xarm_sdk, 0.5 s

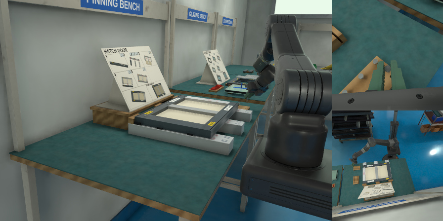R 344 -801 866, 54 -50 -68, -69 -73 -1, 10. Base. Camera 56 779 1202, 44 -86 -28, -88 -47 4
arm.set_servo_cartesian([343.9, -800.7, 865.8, -179.5, -47.2, -43.6])
arm.set_gripper_position(80)
base.move(0.0, 0.0, 0.0)

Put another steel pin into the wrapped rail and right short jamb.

arm.set_servo_cartesian([417.7, -751.5, 902.5, -179.6, -47.0, -36.1])
arm.set_gripper_position(3)
base.move(0.0, 0.1, 0.0)
